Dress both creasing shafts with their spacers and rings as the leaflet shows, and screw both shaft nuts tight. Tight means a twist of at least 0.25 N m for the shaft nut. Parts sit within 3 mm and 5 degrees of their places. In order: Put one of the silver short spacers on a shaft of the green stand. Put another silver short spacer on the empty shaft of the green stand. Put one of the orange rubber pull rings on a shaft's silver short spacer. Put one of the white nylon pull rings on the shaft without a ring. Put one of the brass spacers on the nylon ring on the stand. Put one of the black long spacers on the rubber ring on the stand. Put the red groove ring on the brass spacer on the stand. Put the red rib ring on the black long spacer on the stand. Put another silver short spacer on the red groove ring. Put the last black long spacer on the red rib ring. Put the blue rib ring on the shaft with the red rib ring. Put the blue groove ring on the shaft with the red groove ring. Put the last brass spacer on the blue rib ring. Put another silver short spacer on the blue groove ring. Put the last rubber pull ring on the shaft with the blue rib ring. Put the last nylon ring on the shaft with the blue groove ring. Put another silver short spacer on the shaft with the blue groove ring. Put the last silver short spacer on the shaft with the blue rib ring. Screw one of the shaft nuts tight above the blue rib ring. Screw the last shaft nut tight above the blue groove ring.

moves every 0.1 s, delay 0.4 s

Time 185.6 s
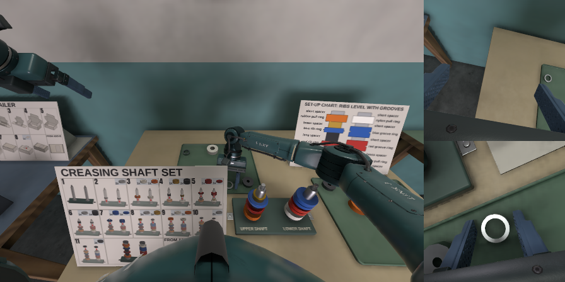C541 R515632329493591458401500517048e575567305 L395543348499579562600500501110e367527250 E500541

R500499500
R500491500
R500481500
R500473499
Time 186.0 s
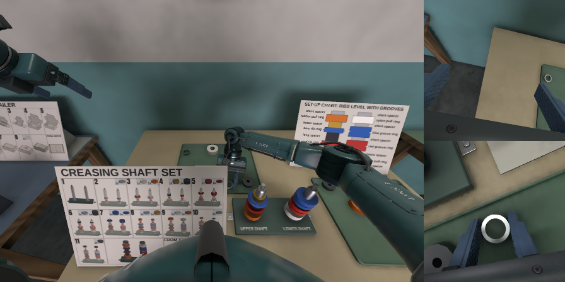C541 R515632329493591458401500517034e575567305 L395543348499579562600500501110e367527250 E500541

R500470498
R499470497
R499474497
R500485497
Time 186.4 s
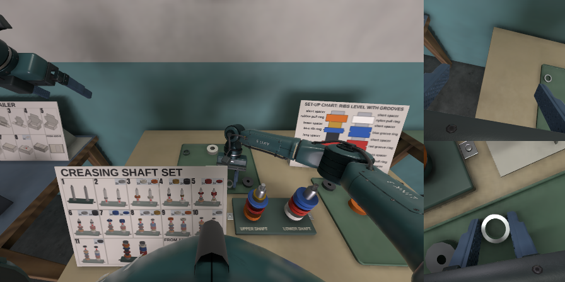C541 R515627329493591459401500517034e577564305 L395543348499579562600500501110e367527250 E500541

R500495499
hold
hold
hold
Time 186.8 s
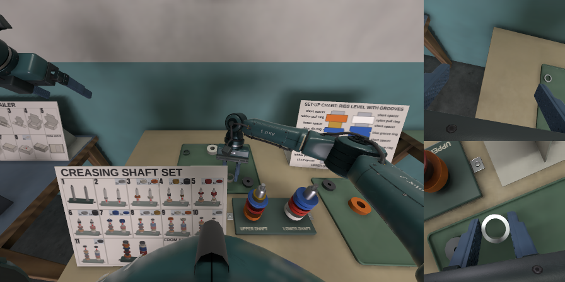C541 R515615327493591459401500517034e579560306 L395543348500579562600500501110e367527250 E500541

hold
R504487497500503500500e508491500
R509473494500506500500
R518466489500509501500
R525466484499511501500
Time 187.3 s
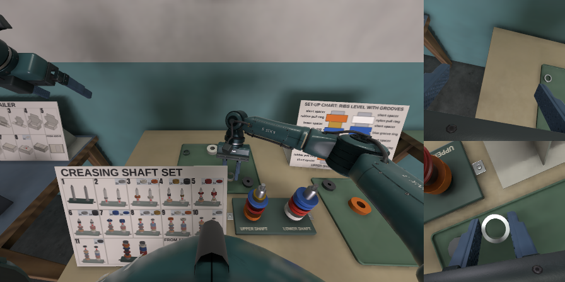C541 R515615327493591458401501517034e579560306 L395543348499579562600500501110e367527250 E500541

R530466483499513500500
R532467482499514500500
R533467482500515500500
R533467483499516500500
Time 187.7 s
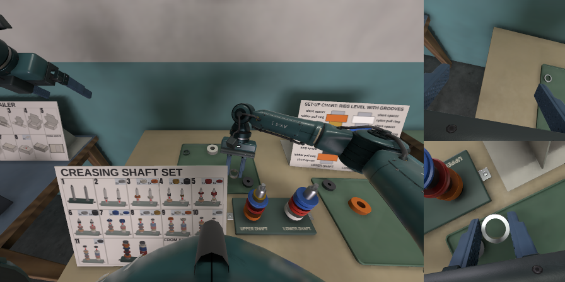C541 R520604324489591460404500527034e591554302 L396543348500579562600500501110e367527250 E500541

R533469483499517500500
R535471482499517500500
R537476481499516500500
R539481480499515500500
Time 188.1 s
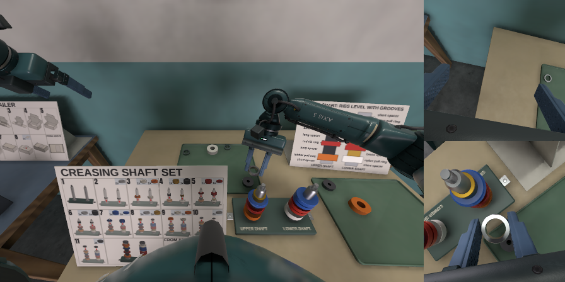C541 R534589316480591464412500547034e608548292 L395543348500579562600500501110e367527250 E500541

R539488479500513500500
R537495480500510500500
R528506484499505500500
R517514490
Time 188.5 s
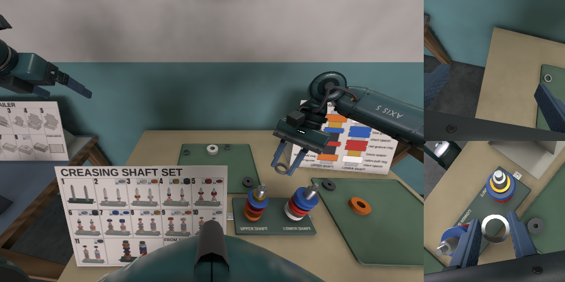C541 R550578309472591469426500567034e623544275 L395543348500579562600500501110e367527250 E500541

R508511496
hold
hold
R500500500
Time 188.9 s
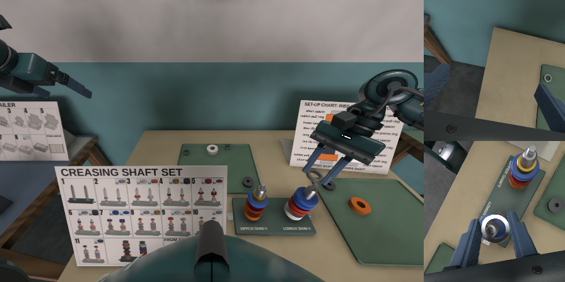C541 R564578301468591472435500576034e630543260 L395543348500579562600500501110e367527250 E500541

R500501500
R501506500
R502512500
R502515500
R501515500
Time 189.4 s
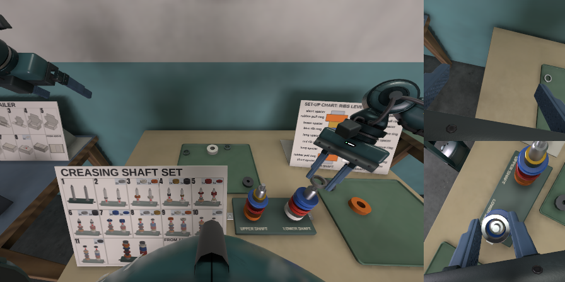C541 R565580300468591472435500576034e630543259 L395543348499579562600500501110e367527250 E500541

R501515500
R500515500
R500518500
R500520500
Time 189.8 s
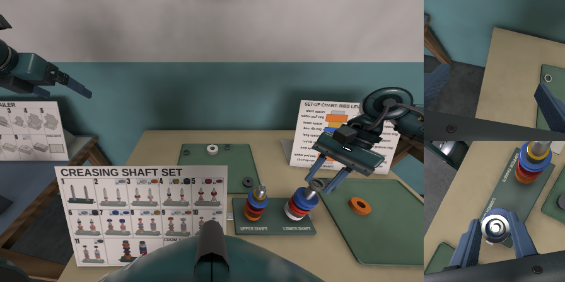C541 R566585300468590472435500576034e630544258 L395543348499579562600500501110e367527250 E500541

R501518500
R500513500501500500500
R500506500
R500502500
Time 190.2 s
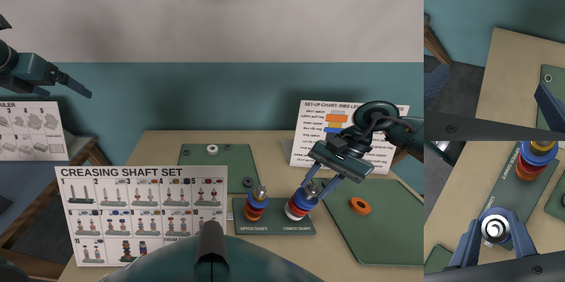C541 R566592300468590472435500576034e630546257 L395543348499579562600500501110e367527250 E500541

hold
hold
R500502500500500500514
hold
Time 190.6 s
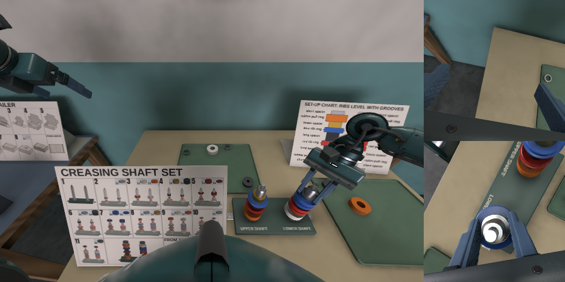C541 R566597301468591473435500576034e631546257 L396543348500579562600500501110e367527250 E500541

hold
hold
R500492499
R500477499
R503463501500501500500e501489500
